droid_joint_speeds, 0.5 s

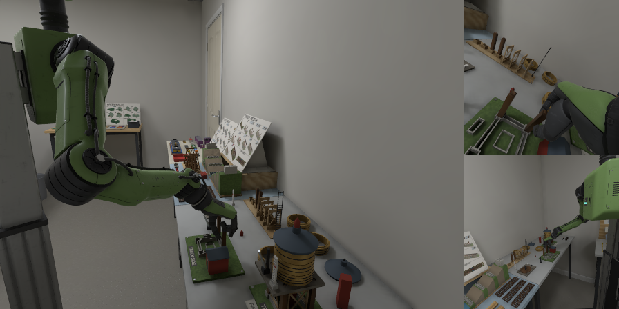R joints -33 48 113 -50 70, 341 -409 76, 8 -3 -100, 84 -53 8, 12, tips 15 28 124, 15 66 125, 6 44 73, -10 40 65. Torso joints 830. Base. Camera -147 -915 524, 69 68 -26, 71 -70 3

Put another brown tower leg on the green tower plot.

[-0.12, 0.31, 0.30, -0.26, 0.25, 0.88, 0.000, 0.000, 0.000, 0.000, 0.000, 0.000, -0.001, -0.001, 0.002, 0.000, 0.000, 0.002, 0.000, 0.000, 0.000, 0.000]
